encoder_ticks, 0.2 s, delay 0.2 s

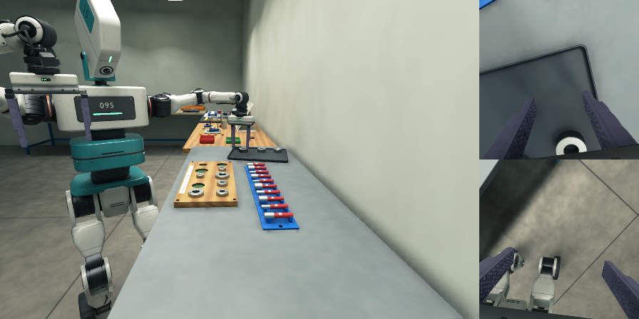R joints 120 37 -91 98 116 -103 64, 420 -160 225, 0 0 -100, 0 -100 0, 128. L joints 80 123 -78 105 -83 91 -67, 181 617 60, 1 -1 -100, -77 -64 0, 68. Torso joints 333. Base. Camera 1215 -134 367, -78 56 -29, 58 81 2
3410,2470,1017,3159,3371,871,2772,128,2956,3453,1157,3248,1100,3086,1282,68,333,0,0,2048

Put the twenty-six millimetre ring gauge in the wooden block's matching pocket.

3409,2470,1016,3160,3370,871,2772,128,2966,3498,1122,3113,1090,3080,1100,68,333,0,0,2048
